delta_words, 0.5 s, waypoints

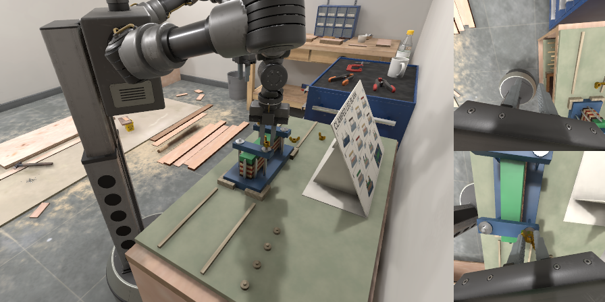R 117 419 704, 0 100 0, 98 0 -21, 19. L 72 385 1232, 0 100 0, 65 0 -76, 32. Base. Camera 600, -1 54 84, 100 2 0

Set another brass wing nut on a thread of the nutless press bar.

R left 1 down 8 tipaway 0 close 18 L up 1 near 1 tipaway 0 B500500500
